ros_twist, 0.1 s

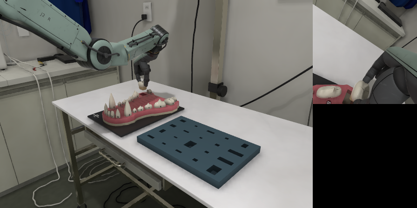R 676 344 868, 1 0 -100, -3 100 0, 24, tips 20 26 149, 20 85 150, 8 54 76, -13 51 67. Camera 138 -660 1209, 48 79 -38, 85 -53 -3

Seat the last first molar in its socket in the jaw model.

twist: {linear: {x: -0.004, y: -0.008, z: -0.072}, angular: {x: 0.00, y: 0.00, z: 0.00}}
gripper: {position: 0.009}
thumb: {thumb_x: 0.000, thumb_y: 0.000, thumb_z: 0.000}
index: {index_x: 0.000, index_y: 0.000, index_z: 0.000}
middle: {middle_x: 0.000, middle_y: 0.000, middle_z: 0.000}
ring: {ring_x: 0.000, ring_y: 0.000, ring_z: 0.000}
